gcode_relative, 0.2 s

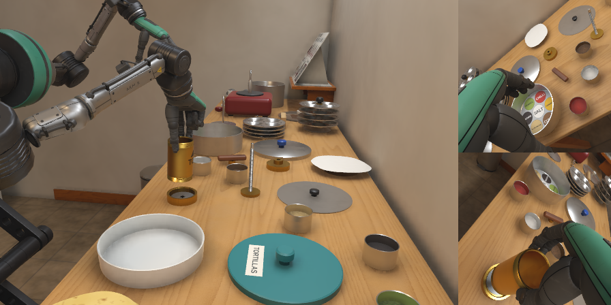R 506 128 146, 0 0 -100, 4 100 0, 53, tips 15 12 124, 24 80 126, 6 80 126, -10 43 55, -22 42 51. L 359 426 296, 0 0 -100, -100 0 0, 96, tips 15 12 123, 21 -106 124, 4 -106 125, -13 -107 122, -28 -104 102. Base. Camera 712 -647 384, -11 94 -31, 99 12 2

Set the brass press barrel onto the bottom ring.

T1 G91 G1 X-0.4 Y-0.2 Z-12.3 A0.4 B-0.3 C0.0 S37.8
